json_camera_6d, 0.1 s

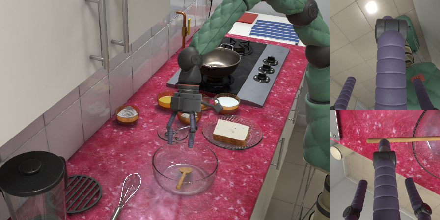R 57 96 1302, -7 100 6, -38 -8 92, 70. L 516 109 1199, -1 85 53, -92 -22 34, 102. Camera 1007, 1 -85 -53
{"right": {"position": [0.057, 0.096, 1.302], "rotation": [-0.921, -0.045, -0.387, -0.382, -0.082, 0.920], "gripper": 0.070}, "left": {"position": [0.516, 0.109, 1.199], "rotation": [-0.402, 0.483, -0.778, -0.916, -0.221, 0.336], "gripper": 0.102}}

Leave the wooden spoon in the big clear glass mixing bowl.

{"right": {"position": [0.057, 0.094, 1.301], "rotation": [-0.920, -0.043, -0.389, -0.384, -0.083, 0.919], "gripper": 0.070}, "left": {"position": [0.515, 0.109, 1.199], "rotation": [-0.402, 0.482, -0.778, -0.916, -0.222, 0.335], "gripper": 0.102}}
